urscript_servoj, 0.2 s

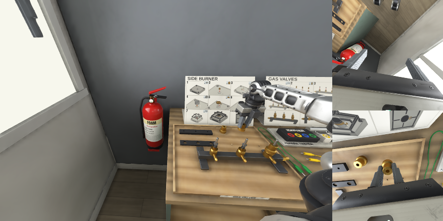R joints 50 86 -54 67 -91 85 5, 352 -632 72, 0 0 -100, -42 -91 -1, 24. L joints 147 3 -133 44 -27 111 -150, 455 100 476, 0 0 -100, 0 100 0, 110. Torso joints 428. Base. Head -29 32. Camera 119 -43 463, 75 -41 -52, -48 -88 0
servoj([0.8663, 1.4951, -0.9391, 1.1678, -1.5830, 1.4825, 0.0918]) # right
rq_move(198) # right
servoj([2.5670, 0.0550, -2.3287, 0.7727, -0.4748, 1.9410, -2.6156]) # left
rq_move(0) # left
set_torso([0.428])
set_base([0.000, 0.000, 0.0000])
set_head([-0.5008, 0.5514])

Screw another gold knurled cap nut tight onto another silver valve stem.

servoj([0.8581, 1.6027, -0.9218, 1.3502, -1.5307, 1.5121, -0.2740]) # right
rq_move(210) # right
servoj([2.5675, 0.0557, -2.3287, 0.7740, -0.4747, 1.9404, -2.6154]) # left
set_base([0.000, 0.000, -0.0002])
